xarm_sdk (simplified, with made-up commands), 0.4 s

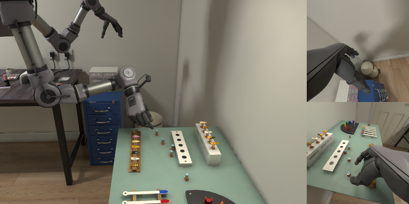R 432 -438 860, 45 -18 -87, -53 -84 -10, 25, tips 15 16 125, 23 70 126, 5 43 74, -11 40 66, -27 38 59. L 523 215 1116, 0 0 -100, -100 0 0, 96, tips 15 12 123, 26 -105 124, 5 -106 125, -16 -106 122, -40 -102 103. Base. Camera 36 -1140 1331, 46 78 -42, 87 -50 2
right.set_servo_cartesian([431.8, -438.3, 859.7, -173.8, -28.4, -35.2])
right.set_gripper_position(225)
right.move_thumb(15.3, 16.5, 124.9)
right.move_index(22.6, 70.4, 125.7)
right.move_middle(5.0, 43.3, 73.8)
right.move_ring(-11.3, 40.1, 65.9)
right.move_little(-27.0, 37.6, 59.3)
left.set_servo_cartesian([522.8, 214.9, 1115.6, -180.0, 0.0, -90.0])
left.set_gripper_position(850)
left.move_thumb(15.0, 12.0, 123.1)
left.move_index(25.9, -105.4, 124.4)
left.move_middle(5.0, -106.2, 125.3)
left.move_ring(-16.1, -106.4, 121.7)
left.move_little(-39.7, -102.0, 103.2)
base.move(0.0, 0.0, 0.0)

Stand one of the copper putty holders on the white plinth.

right.set_servo_cartesian([431.5, -438.5, 855.7, -173.2, -29.9, -36.8])
right.set_gripper_position(106)
right.move_thumb(15.3, 24.5, 123.9)
right.move_index(22.3, 61.8, 124.7)
right.move_middle(5.0, 43.3, 73.9)
right.move_ring(-11.3, 40.1, 66.0)
right.move_little(-27.3, 37.5, 58.6)
left.set_servo_cartesian([522.6, 215.0, 1115.4, -180.0, 0.0, -90.0])
base.move(0.0, -0.1, 0.0)
